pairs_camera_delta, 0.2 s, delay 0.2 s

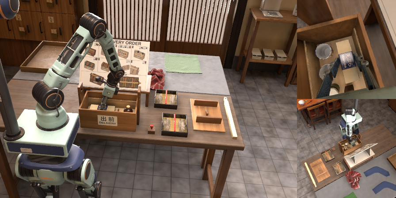R -276 45 1756, -38 71 60, 7 -62 78, 56. Base. Camera 1931, 5 -82 -58

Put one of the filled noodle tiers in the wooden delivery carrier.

position x=+1 y=-7 z=-7 rotation rx=+0.1 ry=+0.1 rz=-0.1 grip=+10
